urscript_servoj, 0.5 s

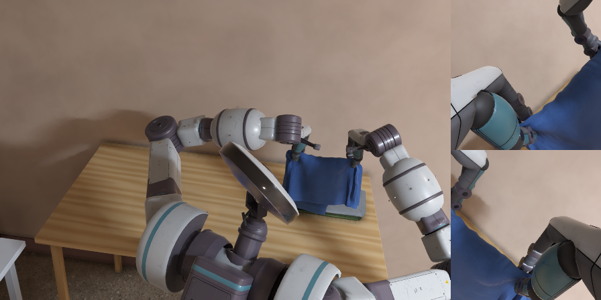R joints 113 39 -47 109 63 -78 23, 804 -72 309, 29 12 -95, 77 56 30, 4, tips 23 38 154, 31 62 155, 7 63 155. L joints 134 41 -72 123 51 -105 75, 727 106 306, 27 12 -95, -95 -12 -29, 3, tips 22 -40 153, 32 -62 155, 5 -63 155. Torso joints 268. Base. Camera -741 -410 1224, 75 41 -52, 51 -86 5
servoj([1.9793, 0.6836, -0.8238, 1.8991, 1.0972, -1.3556, 0.3982]) # right
rq_move(247) # right
set_thumb([0.023, 0.038, 0.154]) # right
set_index([0.031, 0.062, 0.155]) # right
set_middle([0.007, 0.063, 0.155]) # right
servoj([2.3383, 0.7219, -1.2547, 2.1380, 0.8948, -1.8289, 1.3051]) # left
rq_move(250) # left
set_thumb([0.022, -0.040, 0.153]) # left
set_index([0.032, -0.062, 0.155]) # left
set_middle([0.005, -0.063, 0.155]) # left
set_torso([0.268])
set_base([0.000, 0.000, 0.0000])

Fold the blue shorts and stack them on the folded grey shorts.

servoj([1.9807, 0.6834, -0.8238, 1.9009, 1.0963, -1.3569, 0.3988]) # right
rq_move(255) # right
set_thumb([0.025, 0.072, 0.142]) # right
set_index([0.029, 0.042, 0.146]) # right
set_middle([0.007, 0.052, 0.149]) # right
servoj([2.3395, 0.7237, -1.2531, 2.1399, 0.8962, -1.8294, 1.3040]) # left
rq_move(255) # left
set_thumb([0.024, -0.070, 0.142]) # left
set_index([0.028, -0.042, 0.146]) # left
set_middle([0.007, -0.052, 0.149]) # left
set_base([0.014, -0.045, 0.0002])
